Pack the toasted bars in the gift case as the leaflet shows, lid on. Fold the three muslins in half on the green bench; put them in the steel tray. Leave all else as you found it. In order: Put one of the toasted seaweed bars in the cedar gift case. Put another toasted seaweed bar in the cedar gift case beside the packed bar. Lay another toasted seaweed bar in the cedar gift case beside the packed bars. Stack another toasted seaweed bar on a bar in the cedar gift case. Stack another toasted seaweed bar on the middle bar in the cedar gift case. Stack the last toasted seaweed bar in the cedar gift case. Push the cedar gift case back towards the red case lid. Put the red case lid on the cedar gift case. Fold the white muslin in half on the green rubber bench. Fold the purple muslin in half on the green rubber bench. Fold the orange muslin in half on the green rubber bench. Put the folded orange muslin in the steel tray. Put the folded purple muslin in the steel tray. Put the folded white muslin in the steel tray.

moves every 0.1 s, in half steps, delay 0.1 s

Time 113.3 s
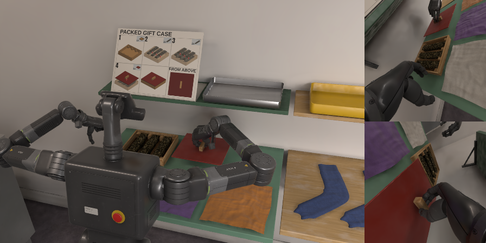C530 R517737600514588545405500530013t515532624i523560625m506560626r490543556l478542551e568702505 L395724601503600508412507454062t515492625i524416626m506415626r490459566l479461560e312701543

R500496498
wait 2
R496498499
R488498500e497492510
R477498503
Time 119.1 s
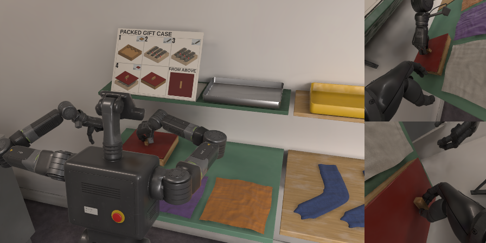C530 R449740621514587547404500528013t515532624i524560625m506560626r490543556l478542551e528701547 L395724601503600508412507454062t515492625i524416626m506415626r490459566l479461560e313701543

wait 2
R500498498502498500500
hold
R498498498502500498500
hold
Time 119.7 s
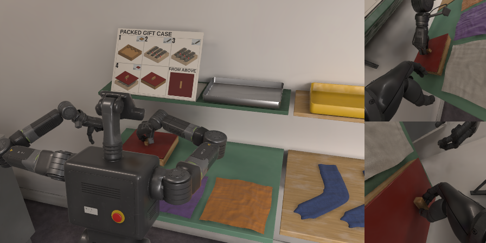C530 R449740621513587547404500527013t515532624i524560625m506560626r490543556l478542551e528702547 L395724601503600508412507454062t515492625i524416626m506415626r490459566l479461560e313701543

R498498498
R500498498502500500500
R500500498
R502502498
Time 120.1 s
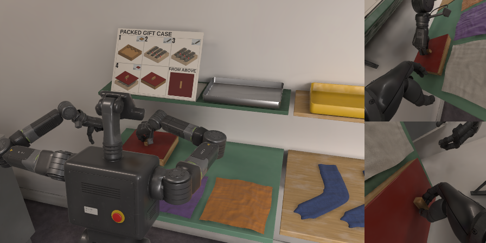C530 R449741621514587548404500528013t515532624i524560626m506560626r490543556l478542551e528702547 L395724601503600508412507454062t515492625i524416626m506415626r490459566l479461560e313701543

R502502498
R502502498
R502504498t502520493
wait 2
R500498498500500500500
hold
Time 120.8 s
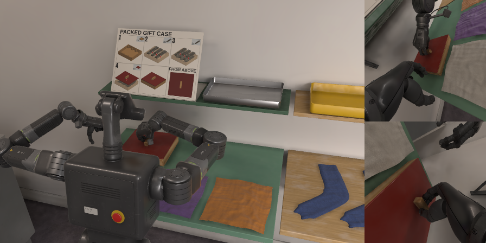C530 R449741621514586548404500528013t515532624i524560625m506560626r490543556l478542551e528702547 L395724601503600508412507454062t515492625i524416626m506415626r490459566l479461560e313701543

hold
hold
R500496498
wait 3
R502498498t501515495i499493497m500492496
Rt500505499i500498499m500497499
Rt500499500i500501500m500501500
Rt500499500i500501500m500501500
Rt500498500i500502500m500502500
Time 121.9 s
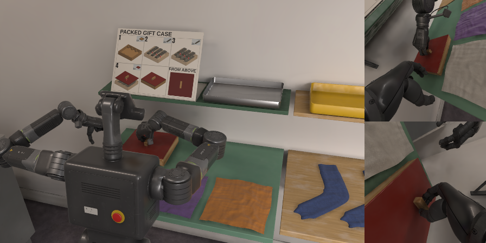C530 R448741621514586548404500528016t515530625i524561625m506561626r490543556l478542551e528702547 L395724601503600508412507454062t515492625i524416626m506415626r490459566l479461560e313701543

Rt500498500i500502500m500502500
Rt500495500i500506500m500507500r500499501l500499501
Rt500490500i500511500m500512500r500497503l500500503
Rt500489500i500514500m500512499r500498506l500499504
Rt500493500i500509500r500499504l501497504
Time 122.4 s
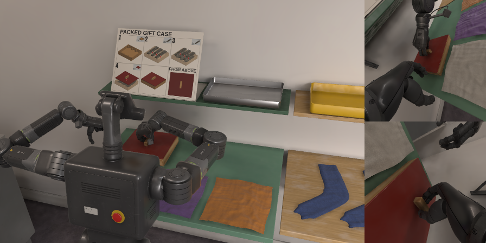C530 R449741622514586548404500528027t515525625i524567625m506568626r490541557l478541552e528702547 L395724601503600508412507454062t515492625i524416626m506415626r490459566l479461560e313701543

Rr500500503l501498505
Rr500500502
Rr500500502
Rr500500502l500500502
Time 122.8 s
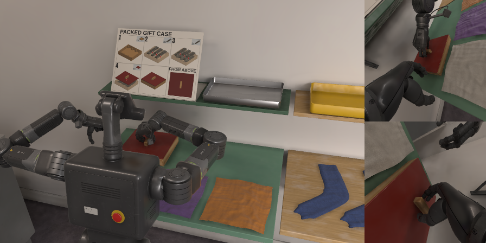C530 R449741622514586548404500528043t515518625i524576625m506576625r490540562l479539558e528702547 L395724601503600508412507454062t515492625i524416626m506415626r490459566l479461560e313701543

Rr500500502
Rr500500502
Rr500500502
hold
R499496492t500498500i500502500m500502500 L502498498t500495500i500505500m500505500
R498496484 L506498497500498500500
R496492469 L510500497500494500500i500505500m500505500
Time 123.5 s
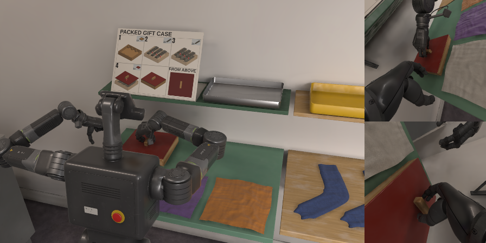C530 R448741621514586548404500528043t515518625i524576625m506576625r490540566l478539560e528702547 L395724601503600508412507454060t515491625i524416626m506416626r490459566l479461560e313701543

R493484457 L517500496500492500500t500496500i500503500m500504500
R498478449498504502500 L521502497498488500500t500498500m500502500
R510480451496514503500 L525502497498488500500t500493499i500504499m500504499r500500498l500500498
R522486454495522507500 L527504497498486500500t500500499i500501500m500501500r500501500l500500499
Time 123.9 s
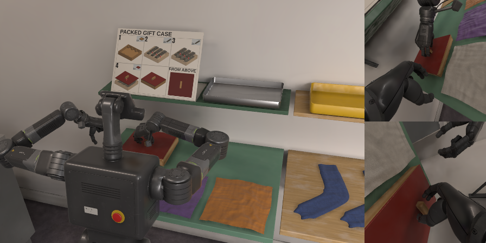C530 R447739614514587548404500529046t515516625i524578625m506577625r490540566l478539560e531701546 L398725600503600507414506449049t515486625i524422626m506421626r490459566l479461560e314703545

R531490460495528509500 L527504497500486502500t500499500l500499500
R537492464495530509500 L527502495500486502500r500500501l500500501
R538492467493530509500 L529502496498486500500
R538492467493530509500 L531504496498486500500
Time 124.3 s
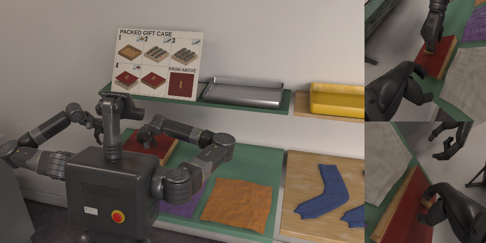C530 R453737606517589542411496545046t515516625i524578625m506577625r490540566l478539560e537702542 L403726600502600507420505441046t515484624i524423626m506423626r490460566l479461559e318707550

R538494467493530509500e529500479 L533504496498486500500
R539494465495530511500 L535502496500488500500
R539492465495530509500 L535504496500488500500
R539492465493530509500 L535504494500488500500
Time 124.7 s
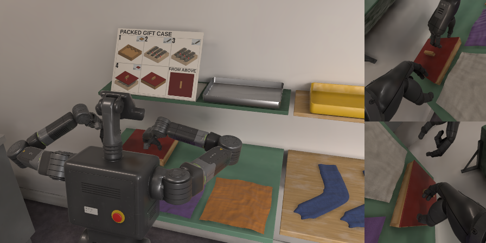C530 R461736599518592535423492563046t515516625i524578625m506577625r490540566l478539560e543703537 L409727600502600505426505433046t515484624i524423626m506422626r490460566l479461560e323712556

R538492467493530509500 L537504495498488500500
R538494467493530511500 L539504495498488500500
R538494469495530509500 L539504497498488500500
R538494473493530509500 L537504497500488502500
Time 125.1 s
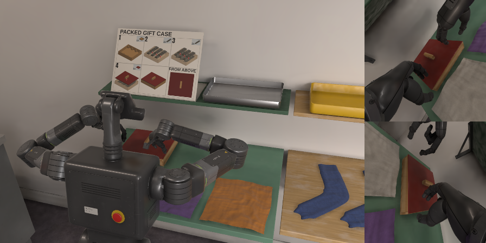C530 R468735592518595526438490578046t515516625i524578625m506577625r490540566l478539560e548704533 L416729599501600504431504427046t515484624i524423626m506422626r490460566l479461560e330716562

R537496478493530509500 L537504497500488502500
R535496482493530509500 L539504495500488500500
R534498488495528509500 L537506495498488500500
R534496490495528509500e514496488 L537504497498488500500
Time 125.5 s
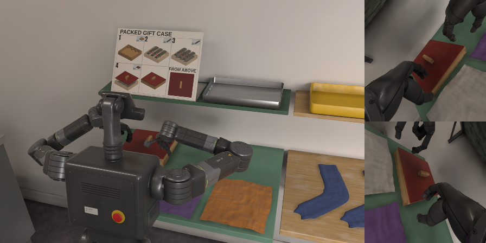C530 R475735587516597518457490590046t515516625i524578625m506577625r490540566l478539560e551705529 L424730599501600504438503422046t515484624i524423626m506422626r490460566l479461560e339719569

R534498490493530509500 L537504497498486500500
R534498490493530509500 L537504495500486500500
R531498492495530509500 L537504495500488500500
R533498492495530509500 L537506495498488500500
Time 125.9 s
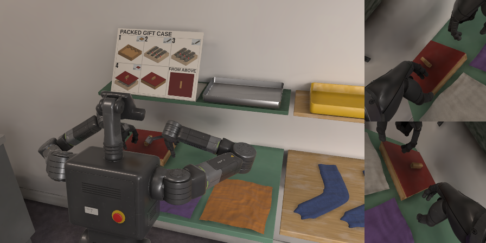C530 R482735586513599511476492597046t515516625i524578625m506577625r490540566l478539560e554705527 L431731598500600502445502416046t515484624i524423626m506422626r490460566l479461560e348721574

R533498492495530511500 L537506497498488500500
R534498490493530511500 L537504497498488500500
R534500490493530509500 L537504497500488500500
R532498490493528509500 L535504494500488500500e542498515
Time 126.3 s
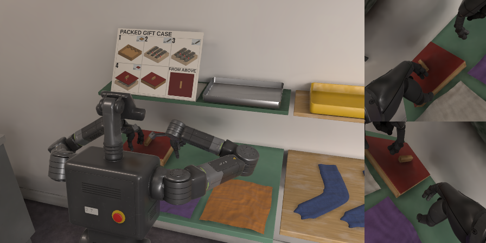C530 R488735584507600505497495600046t515516625i524578625m506577625r490540566l478539560e556706524 L438733598500600501452501412046t515484624i524423626m506422626r490460566l479461560e357723578

R527498491495526507500 L531504496500490500500e534490514
R523498493497522506500 L527500497498492500500e525486513
R517498496498514504500 L518502498498494500500e515486510
R508498497498508502500 L510500497500496500500e507488507
